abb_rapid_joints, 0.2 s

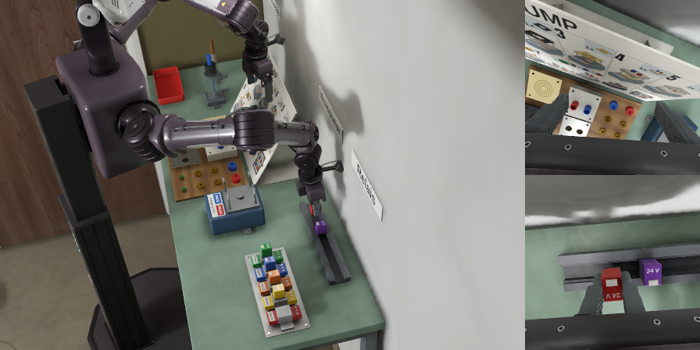R joints -61 132 30 101 -48 7 153, 484 -340 64, 8 -3 -100, -27 -96 1, 21. L joints 122 10 -114 84 -76 33 162, 512 25 267, 0 0 -100, 0 -100 0, 110. Torso joints 740. Base. Camera -224 -1525 1451, 31 67 -67, 88 -48 -7
T_ROB_R: MoveAbsJ [-61.2,131.6,29.5,100.9,-47.6,7.3,152.7], vmax, fine, tool0;
T_ROB_R: g_MoveTo 20.8;
T_ROB_L: MoveAbsJ [121.6,9.9,-114.0,84.1,-75.6,32.6,161.7], vmax, fine, tool0;
T_ROB_L: g_MoveTo 110.0;
Set_torso [739.9];
Set_base [0.0,0.0,0.0];

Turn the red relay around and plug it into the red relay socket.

T_ROB_R: MoveAbsJ [-52.2,128.7,27.5,104.9,-52.3,10.0,146.6], vmax, fine, tool0;
T_ROB_R: g_MoveTo 0.0;
Set_base [-0.1,0.1,0.0];
